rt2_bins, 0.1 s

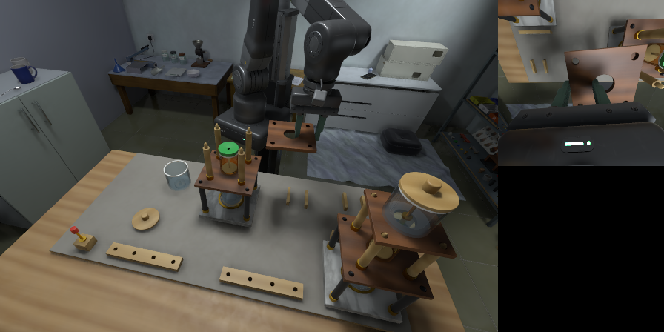R 326 367 308, 0 1 -100, 46 -89 -1, 41. Base. Camera 837 521 655, -62 -41 -67, -57 82 2

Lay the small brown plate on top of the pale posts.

0 137 115 138 127 128 126 182 128 128 128
